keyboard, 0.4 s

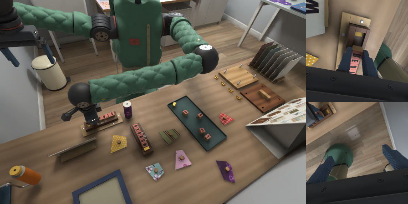R -422 368 474, 0 100 0, -98 0 -22, 110. L -242 616 387, -8 98 16, -46 -17 87, 23. Base. Camera 673, 4 78 63, 100 -5 0

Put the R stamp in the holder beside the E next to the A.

L> d1 f4 w1 k4 l2 x5
